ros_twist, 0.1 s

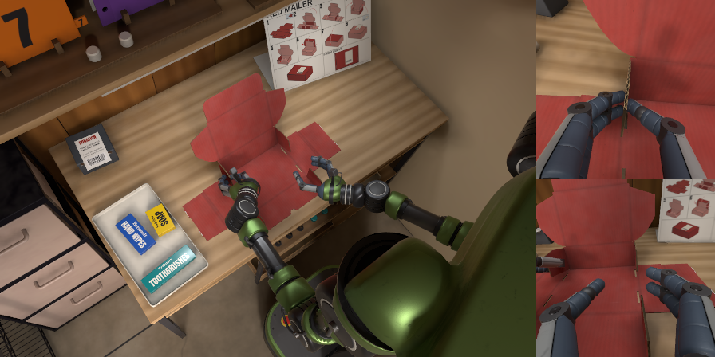R 465 -88 919, 95 5 -32, 5 -100 0, 57, tips 0 -38 146, 12 36 147, -12 36 147. L 594 121 867, 75 0 -66, 1 -100 0, 0, tips 0 7 144, 12 -7 146, -12 -8 146. Base. Camera 122 432 2094, 30 -31 -90, -59 -80 8

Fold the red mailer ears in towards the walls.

right_twist: {linear: {x: -0.050, y: -0.038, z: 0.013}, angular: {x: 0.03, y: -0.22, z: 0.01}}
right_gripper: {position: 0.057}
right_thumb: {thumb_x: 0.000, thumb_y: 0.000, thumb_z: 0.000}
right_index: {index_x: 0.000, index_y: 0.000, index_z: 0.000}
right_middle: {middle_x: 0.000, middle_y: 0.000, middle_z: 0.000}
left_twist: {linear: {x: 0.000, y: 0.000, z: 0.000}, angular: {x: 0.00, y: 0.00, z: 0.00}}
left_gripper: {position: 0.000}
left_thumb: {thumb_x: 0.000, thumb_y: 0.000, thumb_z: 0.000}
left_index: {index_x: 0.000, index_y: 0.000, index_z: 0.000}
left_middle: {middle_x: 0.000, middle_y: 0.000, middle_z: 0.000}
cmd_vel: {linear: {x: 0.000, y: 0.000}, angular: {z: 0.00}}
